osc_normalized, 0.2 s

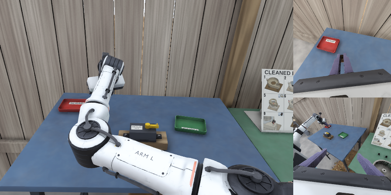R 334 -54 247, 31 78 -54, 77 -54 -33, 128. L 453 773 89, 42 48 -77, 75 -66 0, 12. Camera -232 334 520, 84 28 -46, 34 -94 6

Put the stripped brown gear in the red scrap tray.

[0.000, 0.000, 0.000, 0.000, 0.000, 0.000, -1.00, 0.041, 0.305, 0.000, 0.057, -0.034, 0.094, 1.00]
